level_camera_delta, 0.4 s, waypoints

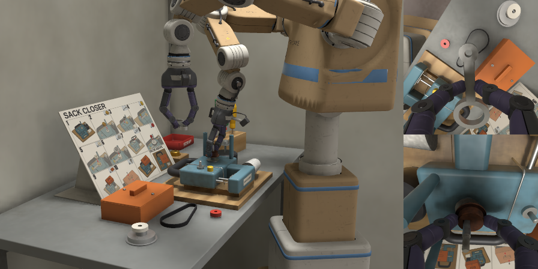R 34 409 1527, -23 97 10, -41 0 -91, 30, tips 0 -24 146, 0 23 146. L -59 270 1286, 0 100 0, -96 0 -28, 6, tips 0 11 145, 0 -12 146. Base. Camera 512, 0 23 97, 100 0 0

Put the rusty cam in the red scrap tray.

R500452500500500500485t500515495i500477492 L500500500500500500494t500470481i500543468 B500500500
